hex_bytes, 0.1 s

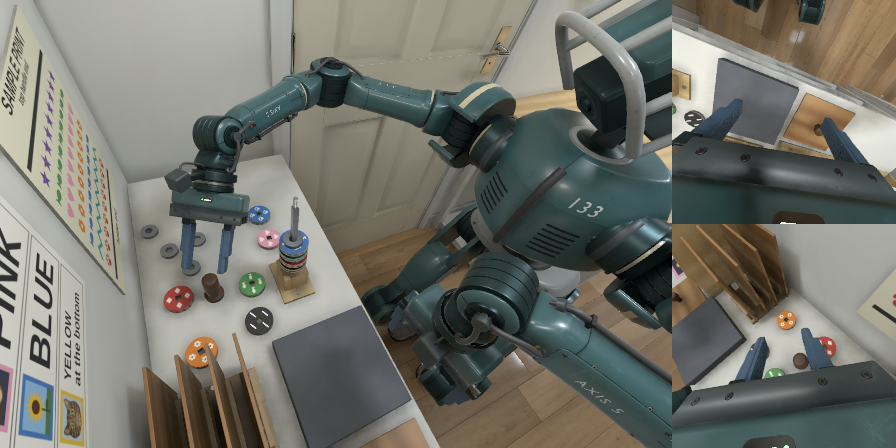R -156 483 285, -6 71 -70, -100 1 10, 48. L 188 470 143, 0 100 0, 56 0 -83, 110. Base. Camera 637, 10 77 62, 99 -13 0

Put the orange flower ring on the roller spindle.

80080080080080080090C8008008008008008000007F278183E
